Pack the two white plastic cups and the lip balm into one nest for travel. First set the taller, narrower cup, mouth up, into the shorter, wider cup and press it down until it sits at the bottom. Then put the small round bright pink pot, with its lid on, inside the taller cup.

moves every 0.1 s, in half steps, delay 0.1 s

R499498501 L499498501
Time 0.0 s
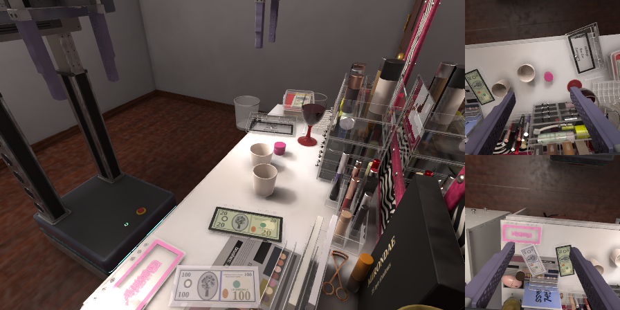C534 R449529343500600500547500588080e428466358 L526529426500600500547500588080e504466438

L498498487
L497498466
L497498439
L498498418
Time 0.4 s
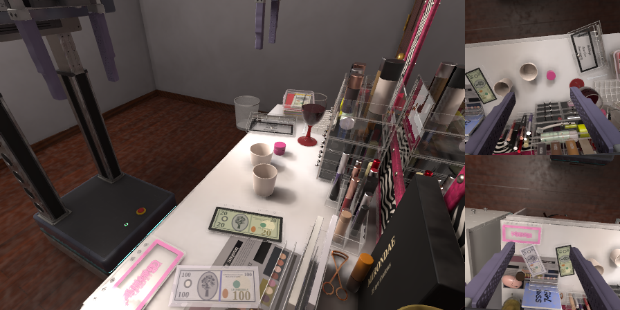C534 R449529343500600500547500588080e428466358 L526529422500600500547500588080e504466436

L497498405
L497498400
L495498401
L497498400
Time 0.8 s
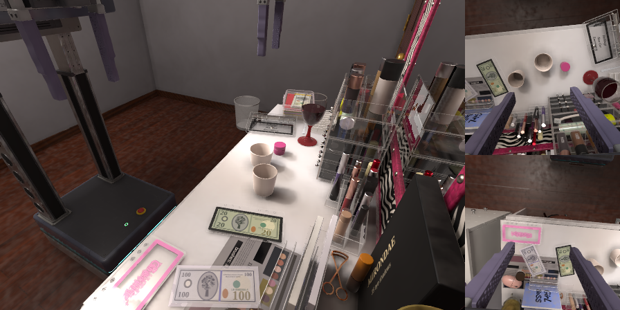C534 R449529343500600500547500588080e428466358 L525529403500600500547500588080e505466419

L495498401
L497498402
L495498412
L497498431
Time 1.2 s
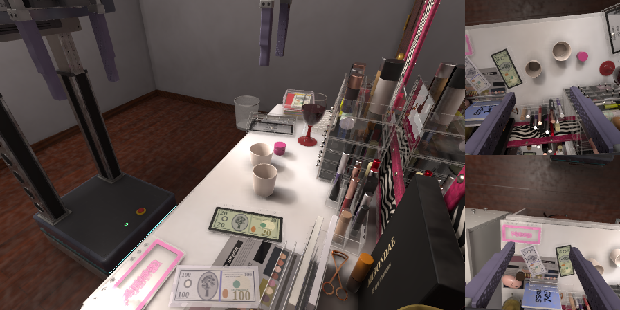C534 R449529343500600500547500588080e428466358 L525529383500600500547500588080e505466401

L498498456
hold
hold
hold
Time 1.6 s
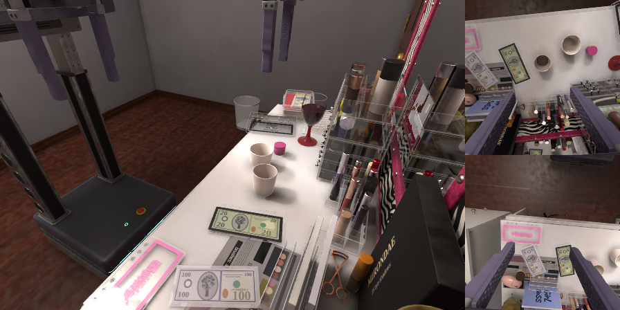C534 R449529343500600500547500588080e428466358 L525529375500600500547500588080e506466391

hold
hold
R499502501 L499502501
R499512501e500514500 L499512501e500514500
R499524501e500526500 L499524501e500526500
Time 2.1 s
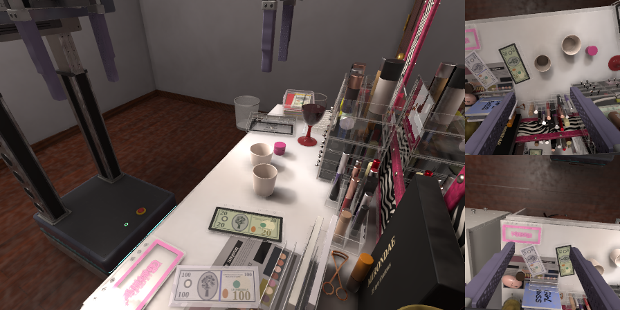C534 R449529343500600500547500588080e428466358 L525529375500600500547500588080e506466391

R499534501e500536500 L499532501e500536500
R499542501e500542500 L499542501e500542500
R499550501e500546500 L499550501e500546500
R499558501e500548500 L499558501e500548500
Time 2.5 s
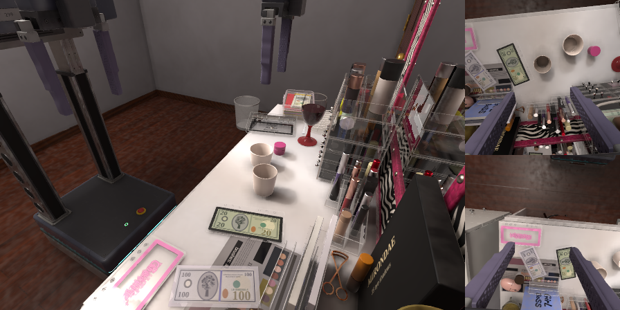C534 R448536343500600500547500588080e428473358 L525536375500600500547500588080e506473391

R499558501e500548500 L499558501e500548500
R499558501e500546500 L499558501e500546500
R499556501e500548500 L499556501e500548500
R499560501e500548500 L499560501e500548500
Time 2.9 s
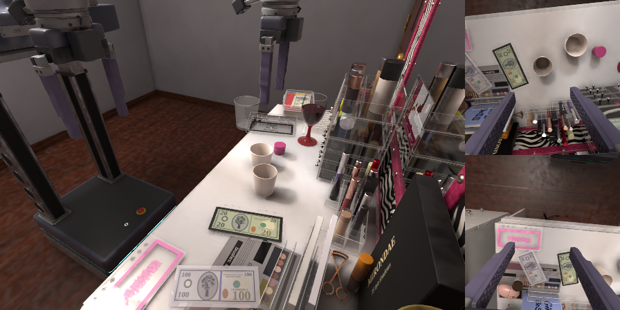C534 R448546343500600500547500588080e428483358 L525546375500600500547500588080e506483391

R500558503e500546500 L499558501e500546500
R500558503e500548500 L499558501e500548500
R499558501e500548500 L499558501e500548500
R499558501e500546500 L499558501e500546500
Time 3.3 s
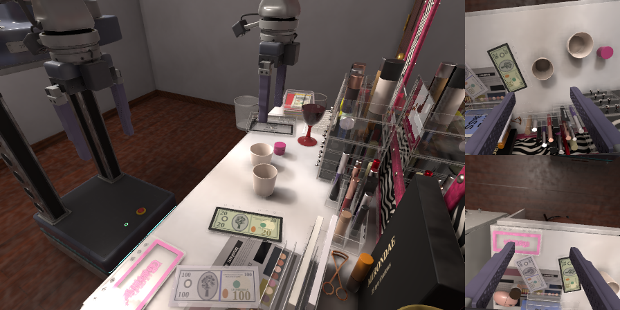C534 R449556343500600500547500588080e428493358 L525556375500600500547500588080e506493391

R499556501e500546500 L499556501e500546500
R499560501e500546500 L499558501e500546500
R499558501e500548500 L499558501e500548500
R499556501e500548500 L499556501e500548500
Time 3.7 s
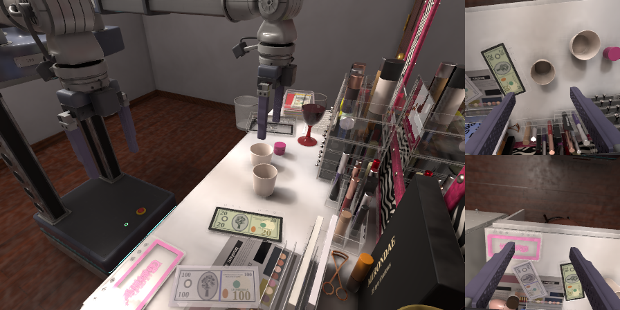C534 R449566343500600500547500588080e428503358 L525566375500600500547500588080e506503391

R499558501e500548500 L500556503e500548500
R499558501e500548500 L501558501e500548500
R499556501e500548500 L500556500e500548500
R500558500e500548500 L499558501e500548500
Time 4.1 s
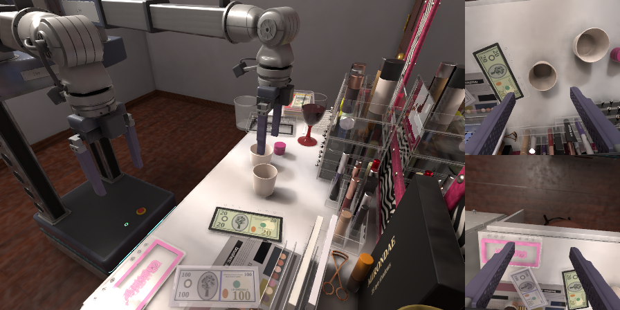C534 R448576343500600500547500588080e428513358 L525576375500600500547500588080e506513391

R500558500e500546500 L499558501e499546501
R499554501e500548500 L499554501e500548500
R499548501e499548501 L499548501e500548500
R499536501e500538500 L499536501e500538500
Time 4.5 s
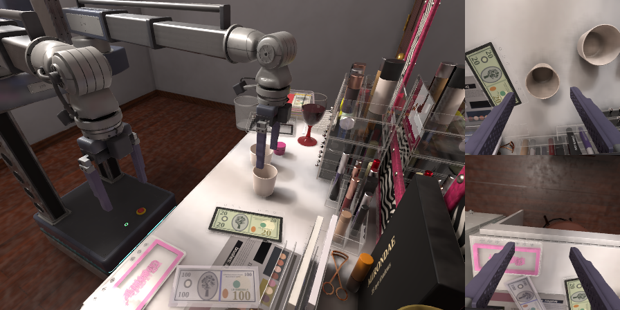C534 R449586343500600500547500588080e428523358 L525586375500600500547500588080e506523391

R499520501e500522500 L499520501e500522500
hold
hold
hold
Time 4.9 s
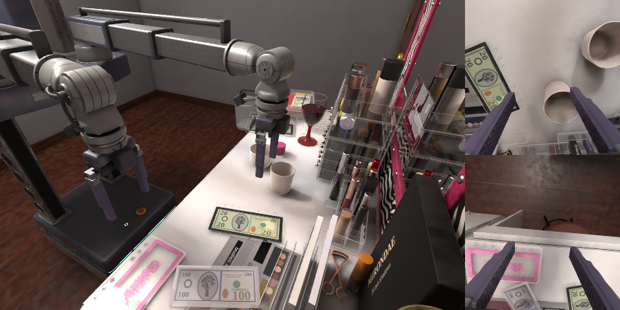C534 R448591343500600500547500588080e428529358 L525591375500600500547500588080e506529391

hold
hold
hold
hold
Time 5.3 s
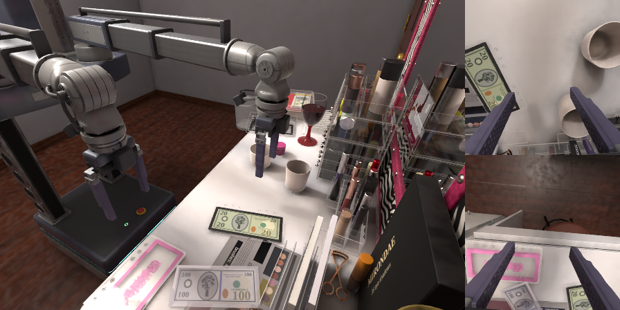C534 R448591343500600500547500588080e428528358 L525591375500600500547500588080e506528391

hold
L523498505497500494500
L548496510493500487500
L578494517488500480500
L592492519487500476500
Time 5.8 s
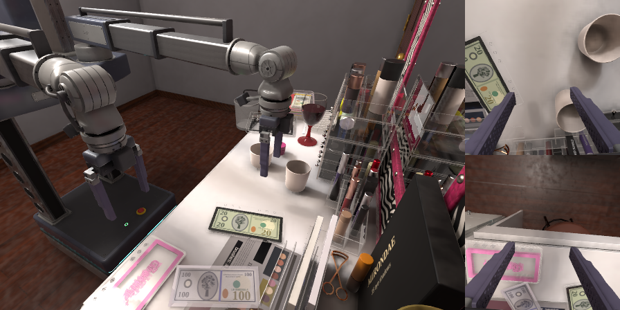C534 R448591343500600500547500588080e428528358 L529591376504600498547500588080e508528393

L589490519488500478500
L567490514490500482500
L537492508494500489500
L511494503
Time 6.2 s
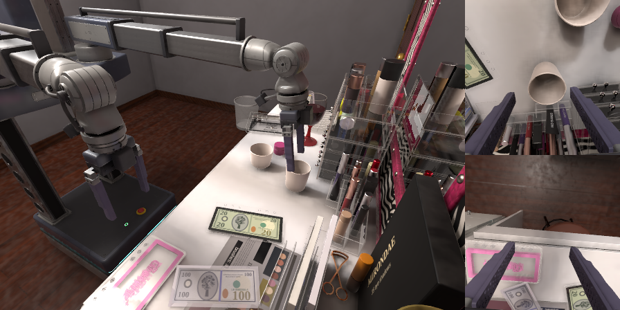C534 R448591343500600500547500588080e428528358 L546590379518598490547500588080e515528400

hold
hold
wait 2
R499502501 L499502501
R499516501e500518500 L499514501e500518500
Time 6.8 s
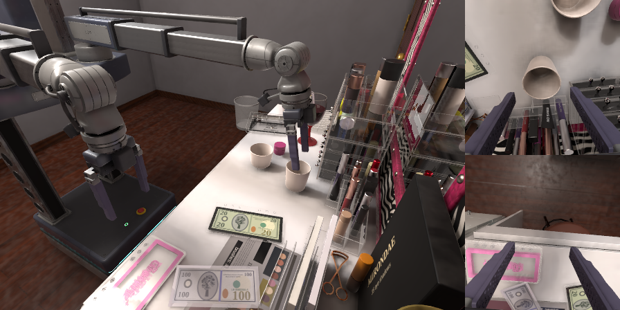C534 R448591343500600500547500588080e428528358 L548590379520597489547500588080e515528401

R499532501e500534500 L499530501e500534500
R500540500e500544500 L499540501e500544500
R500538500e500540500 L499538501e500540500
R499522501e500524500 L499522501e500524500
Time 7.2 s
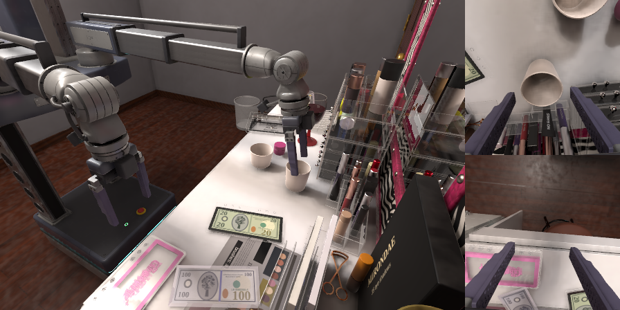C534 R448597343500600500547500588080e428534358 L548595379520597489547500588080e515534401

hold
hold
hold
hold
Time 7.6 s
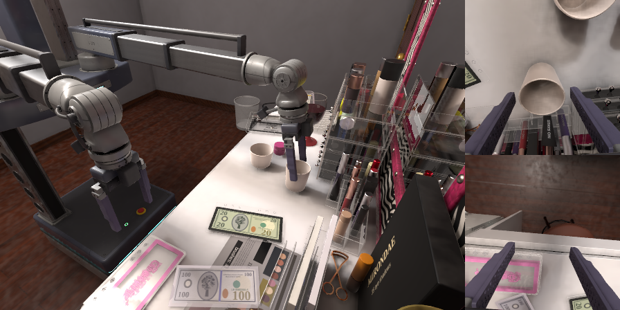C534 R448600343500600500547500588080e428537358 L548598379520597489547500588080e515537401

L500496500500500500482
hold
hold
hold
hold
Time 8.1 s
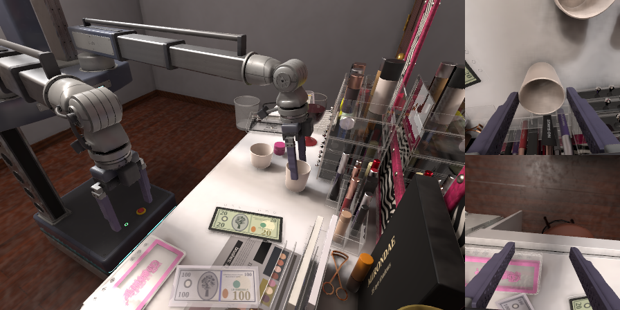C534 R448600343500600500547500588080e428537358 L548598379520597489547500588065e515537401

L499496501500500500497
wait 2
R500496500
R500486500e500488500 L499486501e500488500
R499470501e500472500 L499468501e500472500
R499450501e499458501 L499450501e497458500
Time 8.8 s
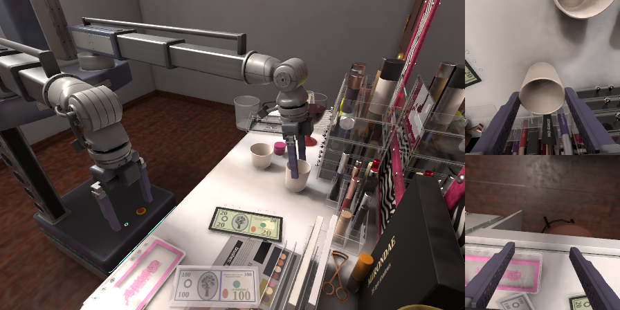C534 R449599343500600500547500588080e428537358 L548597379520597489547500588064e515537401

R499440501e500452500 L499440501e494452503
R499436501e500452500 L499436501e494452503
R499436501e500452500 L499436501e494452503
R499442501e500452500 L499442501e500452500
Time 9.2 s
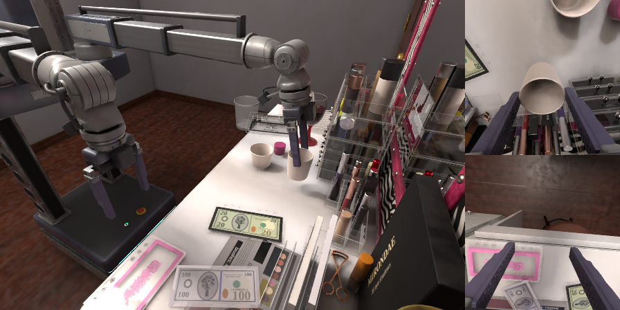C534 R448589343500600500547500588080e428527358 L548587379521597489547500588064e515527401

R499456501e500460500 L499458501e506460497
hold
hold
hold
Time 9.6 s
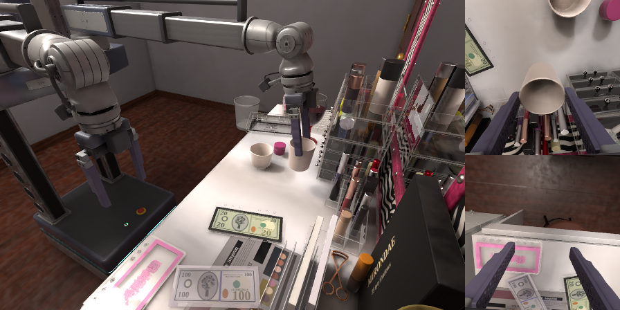C534 R448582343500600500547500588080e428519358 L548581379520597489547500588064e515519401

L485498519
L468496542
L448496566
L438496579
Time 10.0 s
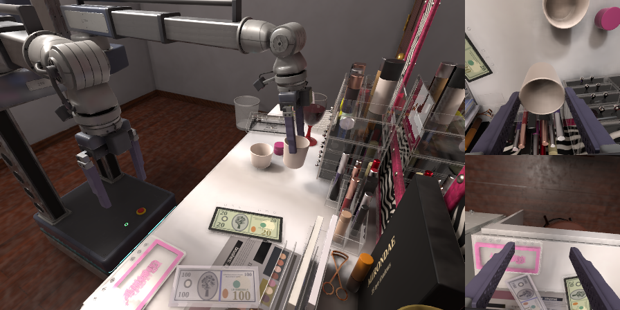C534 R448582343500600500547500588080e428520358 L544581384520597489547500588064e512520404

L431496589
L434496586
L443496573
L457498553
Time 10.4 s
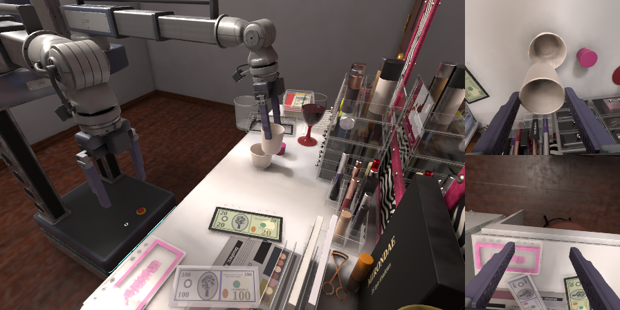C534 R448582343500600500547500588080e428520358 L531581401520597489547500588064e499520420

L477498530
L492498511
hold
hold
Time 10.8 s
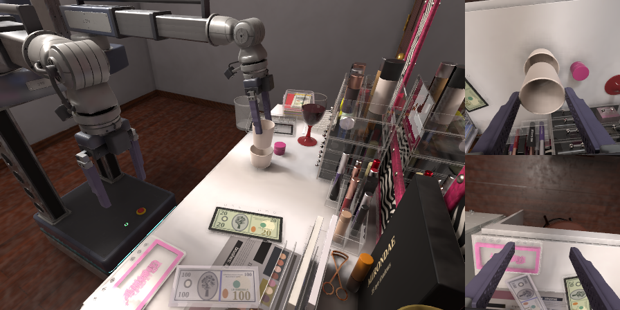C534 R448582343500600500547500588080e428520358 L526581406520597489547500588064e493520427

hold
hold
hold
L497496503
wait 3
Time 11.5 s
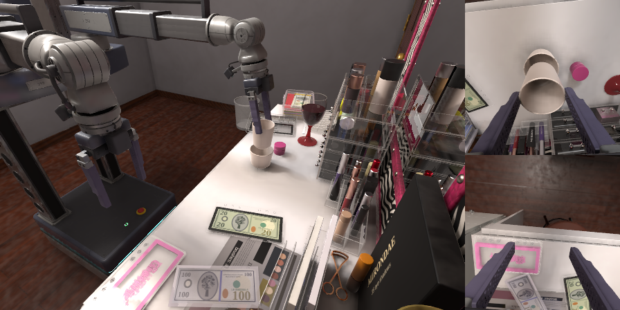C534 R448582343500600500547500588080e428519358 L526581407520597489547500588064e493519427

L500498500
R500508500e500510500 L500508500e499510499
R500524500e500526500 L499524501e497526500
R499542501e500540500 L499542501e499540499
R499552501e499546501 L499552501e501546499
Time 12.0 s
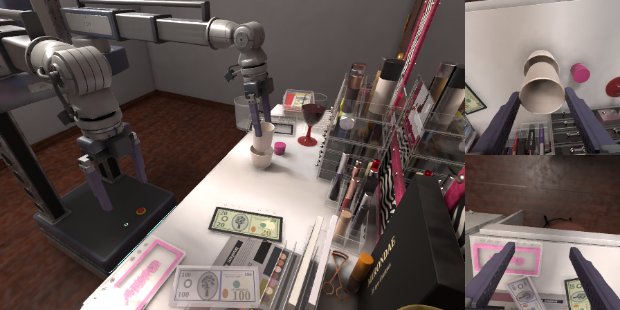C534 R449586343500600500547500588080e428522358 L526584407520597489547500588064e493522427

R499558501e500548500 L500558500e503548497
R501558501e500548500 L500558500e503548497
R500552503e500546500 L499552501e497546500
R499540501e500542500 L499538501e493542504
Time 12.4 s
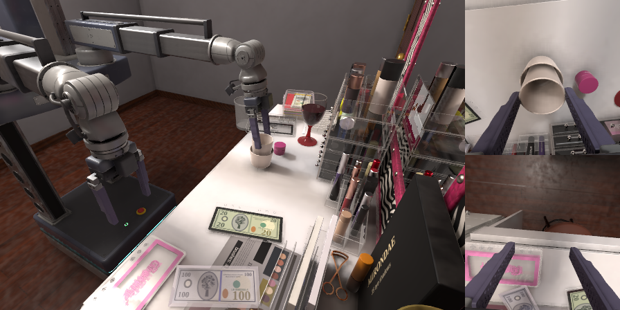C534 R449596343500600500547500588080e428532358 L526594406519598490547500588064e494532427

hold
L499502501499500499506
hold
hold
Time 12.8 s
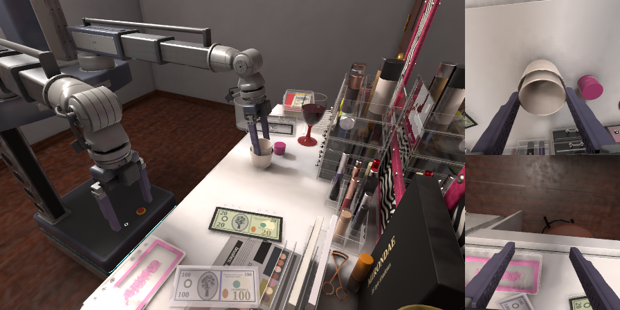C534 R448600343500600500547500588080e428537358 L526598407520597489547500588064e493537427

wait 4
L500498500500500500514
hold
hold
hold
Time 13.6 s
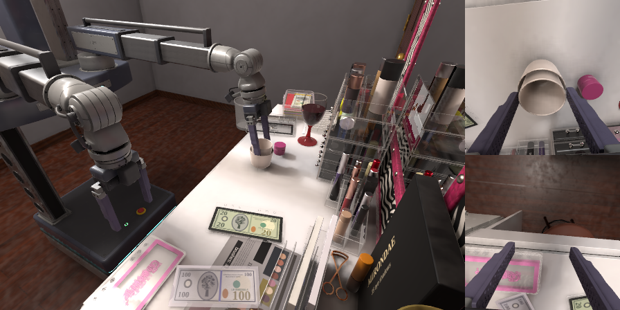C534 R448600343500600500547500588080e428537358 L526598407520597489547500588073e493537427

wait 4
R500496500 L499496501
R500486500e500488500 L499486501e499488499
R499470501e500474500 L499470501e499474499
R499460501e499464501 L499460501e499464499
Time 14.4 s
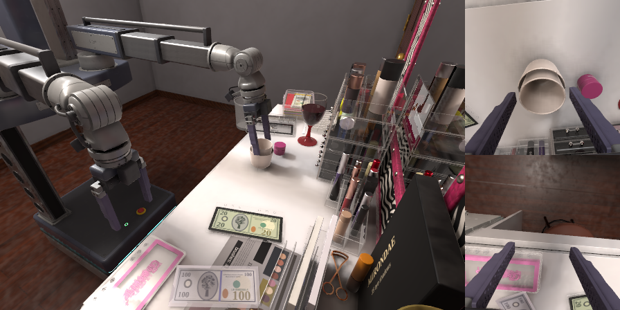C534 R449598343500600500547500588080e429536358 L526597407520597489547500588078e493536427

R499466501e500468500 L499466501e499468499
Re500484500 L500482500e499484499
R499494501 L500494500e500496497
hold
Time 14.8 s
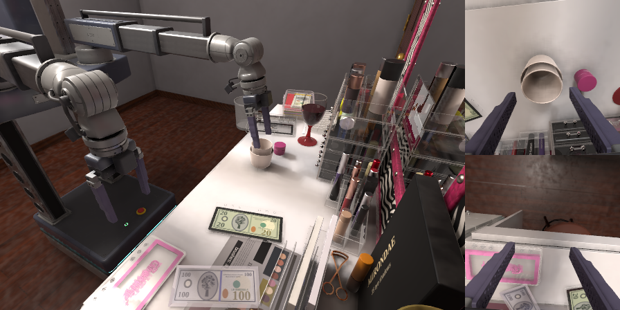C534 R448593343500600500547500588080e428530358 L526592407520597489547500588078e493530427

hold
L516500518503500506478
L535504536507500513500
L556506557512500520500
L568506568513500524500
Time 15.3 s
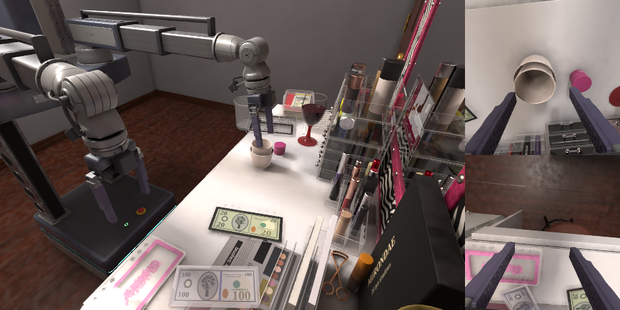C534 R448593343500600500547500588080e428530358 L529592410516598491547500588078e498530429

L563502564512500522500
L549500550509500517500
L525498526506500508500
L509496511
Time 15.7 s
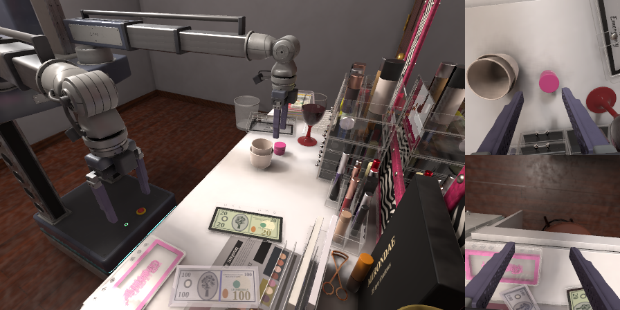C534 R448593343500600500547500588080e428530358 L542593422502600499547500588056e518530434

hold
L499496501500500500500
hold
R500502500 L499502501
R500516500e500518500 L499514501e500518500
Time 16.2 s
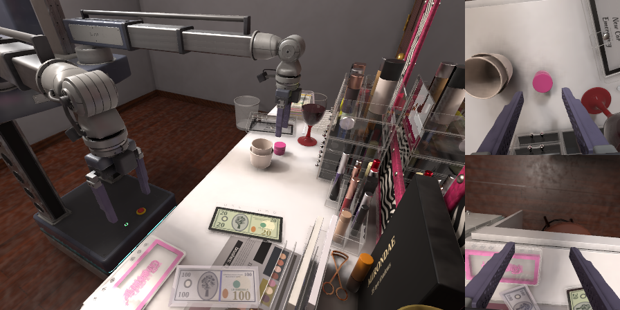C534 R448593343500600500547500588080e428530358 L543593423500600500547500588056e520530434

R499532501e500534500 L499532501e500534500
R499546501e499544501 L500546500e500544500
R499552501e500548500 L500552500e500548500
R500548500e500548500 L500548500e500548500
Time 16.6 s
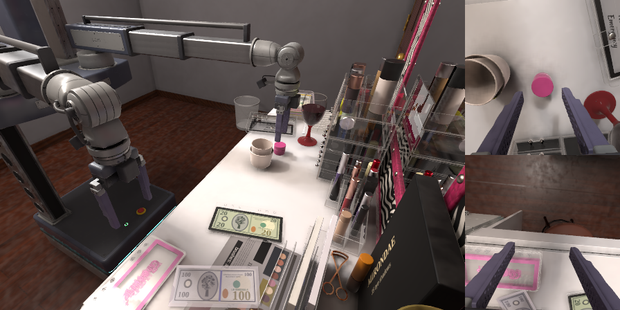C534 R449599343500600500547500588080e428536358 L543599423500600500547500588056e520536434

R500536500e500538500 L499536501e500538500
R499518501
hold
hold
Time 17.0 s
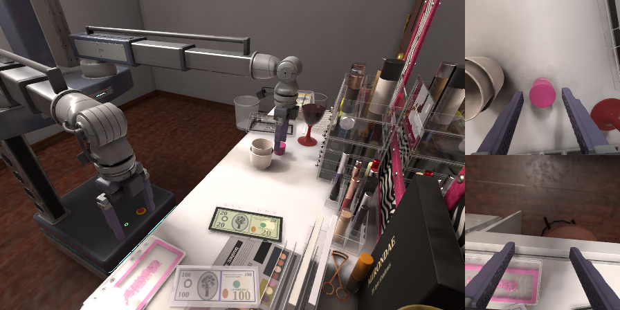C534 R449607343500600500547500588080e429544358 L543607423500600500547500588056e520544434

hold
hold
L499498499500500500481
hold
hold
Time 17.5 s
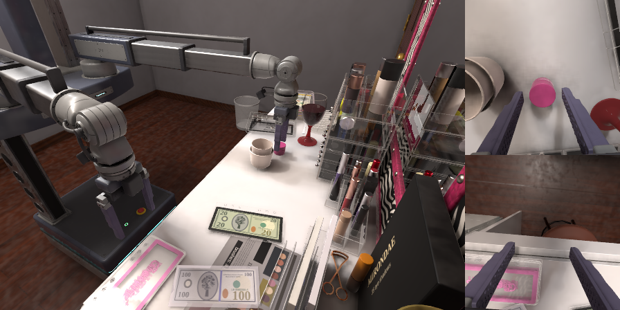C534 R449607343500600500547500588080e428544358 L543607423500600500547500588056e520544434

hold
hold
hold
hold
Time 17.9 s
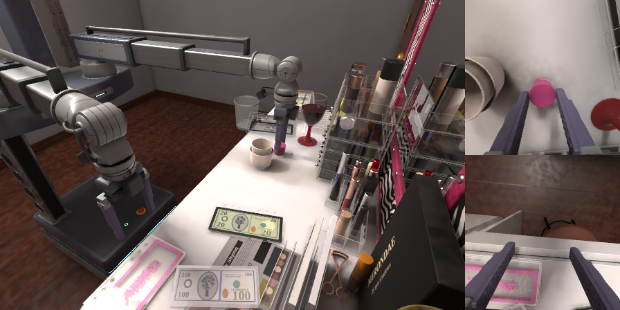C534 R449607343500600500547500588080e428544358 L543607423500600500547500588039e520544434

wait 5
R500494500 L500494503
R500482500e500484500 L500482503e501484501
R499464501e500468500 L499464501e500468500
R497448500e499456501 L497448500e500456500
R497436500e500452500 L497436500e500452500
